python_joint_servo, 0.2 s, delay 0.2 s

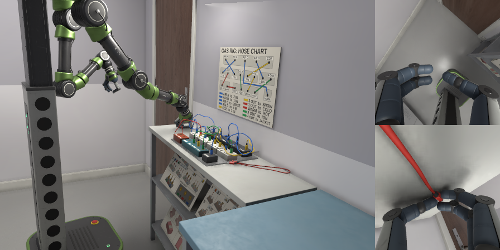R joints -13 32 40 -9 -37 -100, 708 -5 855, 20 60 -78, -69 65 33, 1, tips 0 -9 128, 12 13 130, -12 5 129. L joints 26 -14 141 27 -110 100, 358 342 1058, 11 33 -94, 48 -84 -24, 16, tips 0 17 130, 12 -16 131, -12 -16 130. Torso joints 743. Base. Camera -283 -1559 1334, 54 81 -24, 84 -54 3
right.servo_j([-0.234, 0.567, 0.704, -0.160, -0.647, -1.745])
right.gripper.move(0.001)
right.move_thumb(0.000, -0.009, 0.128)
right.move_index(0.012, 0.013, 0.130)
right.move_middle(-0.012, 0.005, 0.129)
left.servo_j([0.453, -0.247, 2.453, 0.475, -1.912, 1.748])
left.gripper.move(0.016)
left.move_thumb(0.000, 0.017, 0.130)
left.move_index(0.012, -0.016, 0.131)
left.move_middle(-0.012, -0.016, 0.130)
torso.move(0.743)
base.move(0.000, 0.000, 0.000)

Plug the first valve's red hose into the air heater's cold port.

right.servo_j([-0.235, 0.563, 0.712, -0.160, -0.652, -1.744])
right.gripper.move(0.000)
right.move_thumb(0.000, -0.001, 0.123)
right.move_index(0.012, 0.003, 0.126)
right.move_middle(-0.012, 0.001, 0.127)
left.servo_j([0.452, -0.246, 2.452, 0.475, -1.912, 1.749])
left.move_thumb(0.000, 0.018, 0.130)
left.move_middle(-0.012, -0.015, 0.131)
